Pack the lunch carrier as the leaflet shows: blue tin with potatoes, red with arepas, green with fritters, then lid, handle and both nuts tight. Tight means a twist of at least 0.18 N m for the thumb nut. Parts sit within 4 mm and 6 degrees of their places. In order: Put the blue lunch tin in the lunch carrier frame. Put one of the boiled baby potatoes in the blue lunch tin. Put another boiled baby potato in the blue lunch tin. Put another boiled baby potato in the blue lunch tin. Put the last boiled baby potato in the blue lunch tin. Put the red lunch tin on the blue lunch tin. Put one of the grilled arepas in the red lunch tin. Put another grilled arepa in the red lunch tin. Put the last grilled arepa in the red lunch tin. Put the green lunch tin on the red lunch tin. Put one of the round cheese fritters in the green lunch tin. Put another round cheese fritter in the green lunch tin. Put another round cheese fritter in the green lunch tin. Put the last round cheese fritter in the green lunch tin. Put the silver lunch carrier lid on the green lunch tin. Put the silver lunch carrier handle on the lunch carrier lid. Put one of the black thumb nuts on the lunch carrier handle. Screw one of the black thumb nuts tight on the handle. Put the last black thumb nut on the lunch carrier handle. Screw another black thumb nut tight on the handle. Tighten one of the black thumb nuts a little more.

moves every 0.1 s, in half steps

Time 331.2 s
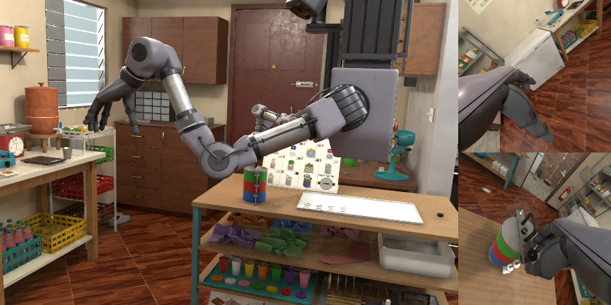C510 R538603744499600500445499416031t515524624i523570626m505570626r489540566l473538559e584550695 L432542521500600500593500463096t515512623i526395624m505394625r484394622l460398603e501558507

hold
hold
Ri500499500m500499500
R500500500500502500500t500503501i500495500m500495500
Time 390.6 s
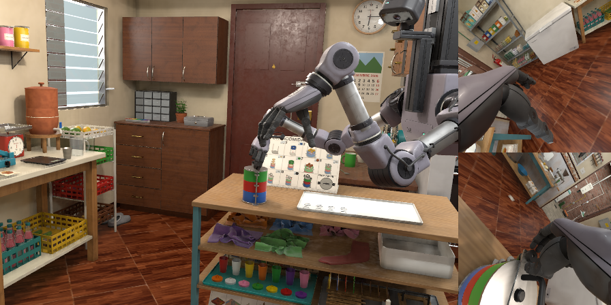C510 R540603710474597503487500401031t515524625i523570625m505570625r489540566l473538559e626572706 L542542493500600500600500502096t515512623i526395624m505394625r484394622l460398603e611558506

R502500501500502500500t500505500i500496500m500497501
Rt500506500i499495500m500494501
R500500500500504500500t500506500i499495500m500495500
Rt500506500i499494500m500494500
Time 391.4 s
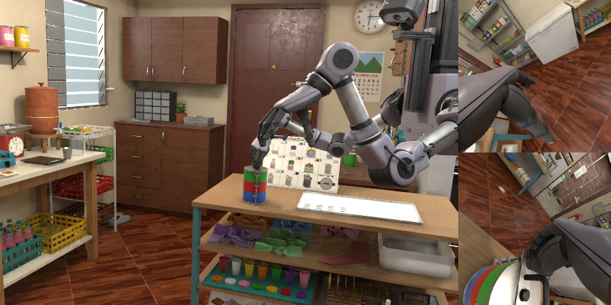C510 R540603711477597510461501408018t515531624i522565625m505564625r489540563l473538557e630575707 L542542493500600500600500502096t515512623i526395624m505394625r484394622l460398603e611558506

R497498493500614500500t502521493i499487496m500489496r500500497
R495498494499618502500r500500497l500500498
R493498495501618503500l500500498
R493500495502618501500t503520493i499489497m500490496r500501497l500500498
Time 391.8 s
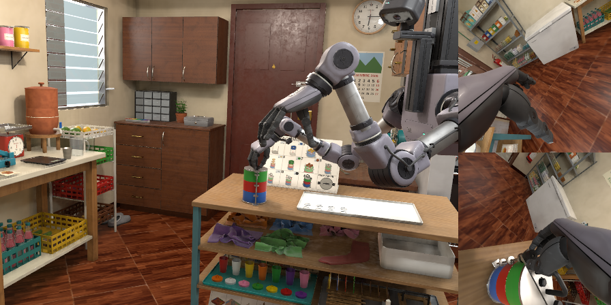C510 R540603710492597524405500468018t514531624i522564625m505563625r489540560l473538554e639587700 L542542493500600500600500502096t515512623i526395624m505394625r484394622l460398603e611558506

R492498497502622501500m500491496l500501498
R493498500503620499500t503519494i499490497r500501497l500501498
R492500502504618498500m500492497r500501498l500501498
R493500503504612498500t502518494
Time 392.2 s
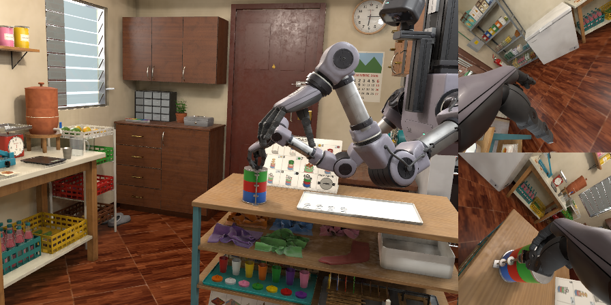C510 R539603710513597521413500550018t515530624i522564625m505563625r488542557l473539552e628591676 L542542493500600500600500502096t515512623i526395624m505394625r484394622l460398603e611558506

R496500502503572499500m500493497r500501499l500501499
R499500502503530499500i499491497r500501499
Rl500501499
hold
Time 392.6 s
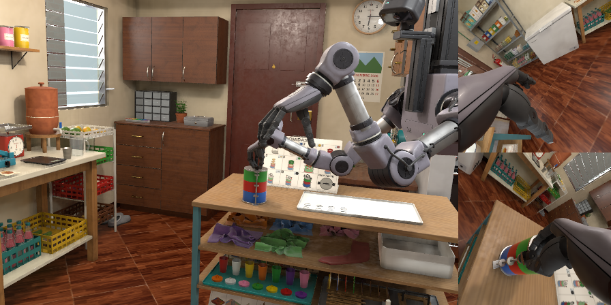C510 R539603710517597519427500568018t514530624i522564625m505563625r488543556l472540551e622588670 L542542493500600500600500502096t515512623i526395624m505394625r484394622l460398603e611558506

Rt502515496i499493498m500494498
R500498500501498498500t501505499i500498500m500498500
Rt500499500i500501500m500501500l500500501
R500500500500498500500
R500500500500488500500t500499500
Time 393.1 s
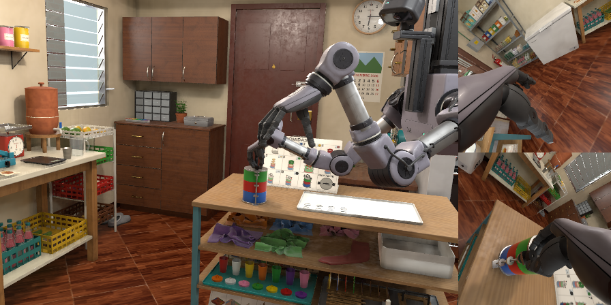C510 R539603710517597519426500568022t514528625i522566625m505565626r488543556l472540551e622588670 L542542493500600500600500502096t515512623i526395624m505394625r484394622l460398603e611558506

R503500499498450499500i500501500m500501500
R506500499498408499500t500498500i500503500m500503500
R508500498500384500500t500495499i500505500m500506499r500499503l500499502
R508498498499378502500t500495499m500504499r500498506l501498505
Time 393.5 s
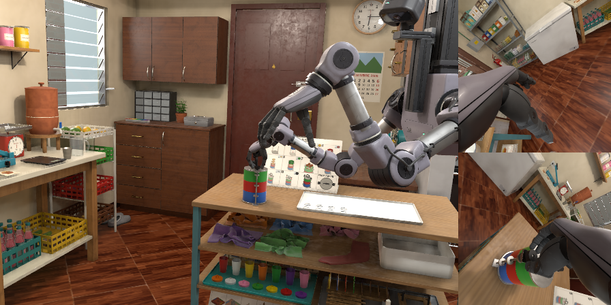C510 R539603710506596526402501519027t514526625i522569625m505568625r488543556l472540552e631592681 L542542493500600500600500502096t515512623i526395624m505394625r484394622l460398603e611558506

R507498500499378502500t500497500i500501500m500502500r500497507l501498506
R508498503497378501500t501500500r500499506
R507500505497380501500r500500504l500500503
R504496505497380501500t500501500r500500503
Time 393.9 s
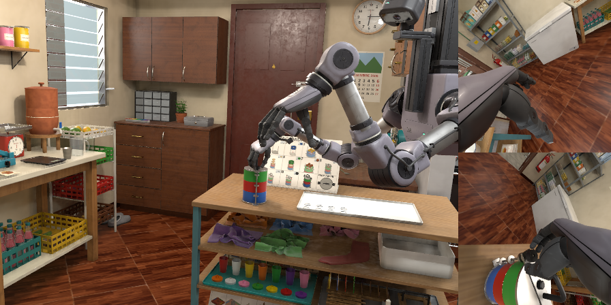C510 R540603710485596522422502438031t515523624i523570625m505570625r489540564l473538558e639584704 L542542493500600500600500502096t515512623i526395624m505394625r484394622l460398603e611558506

R503498507497380501500
R500500507496390499500
R499500504496426499500
R501498498497470501500
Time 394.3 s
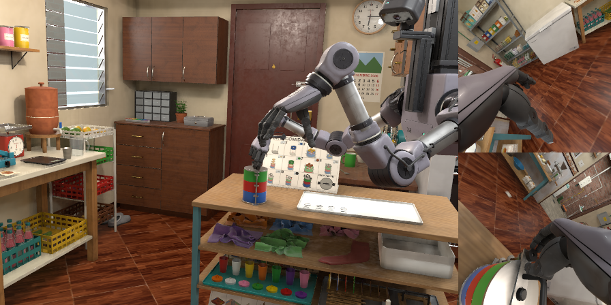C510 R540603711474596505483500401031t515524624i523570625m505570625r489540566l473538559e626573706 L542542493500600500600500502096t515512623i526395624m505394625r484394622l460398603e611558506

R504502498498494499500
R500500500
hold
Rt500501500i500499500m500498500
